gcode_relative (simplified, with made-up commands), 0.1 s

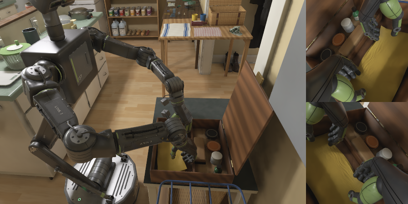R 561 -219 53, -33 -1 -95, 81 50 -29, 33, tips 15 23 124, 21 71 125, 4 71 125, -13 71 122, -28 73 109. L 538 -71 53, -34 -2 -94, -88 37 31, 33, tips 15 -23 124, 21 -71 125, 4 -71 125, -12 -71 121, -28 -73 109. Base. Camera 588 -779 761, -17 78 -60, 98 18 -5

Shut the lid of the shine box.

T1 G91 G1 X-2.2 Y-0.8 Z4.0 A0.0 B0.0 C0.0 S45.7
T2 G91 G1 X-2.1 Y1.1 Z3.5 A0.0 B0.0 C0.0 S45.6
